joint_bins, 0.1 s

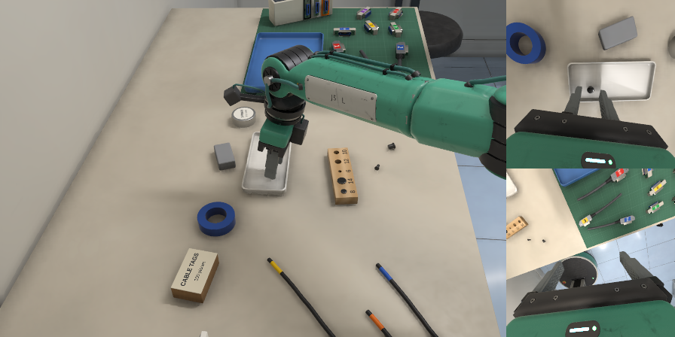R joints 108 48 -95 91 -78 98 -137, 624 -302 265, 0 0 -100, 0 -100 0, 110. L joints 87 1 -104 31 95 -72 31, 835 71 38, 17 0 -99, 0 -100 -1, 34. Torso joints 576. Camera 605 751 669, 28 -69 -66, -95 -32 -6

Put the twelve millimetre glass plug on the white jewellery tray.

128 128 128 128 128 128 128 255 134 132 127 137 130 125 132 79 128
